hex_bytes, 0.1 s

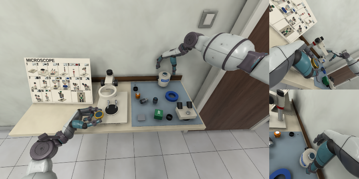R 223 452 700, -1 100 -1, -74 0 67, 106, tips 21 -5 154, 34 121 155, 9 122 155. L -189 503 345, 98 1 21, 21 0 -98, 26, tips 21 -25 153, 22 -87 155, 9 -56 79. Base. Head -3 43. Camera 1351, 0 68 73, 100 0 0

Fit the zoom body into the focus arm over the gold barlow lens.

7DF80E82D8008008001B0800800800800800800800800800800800800800800800E95800800800800800800800800800800800800800800
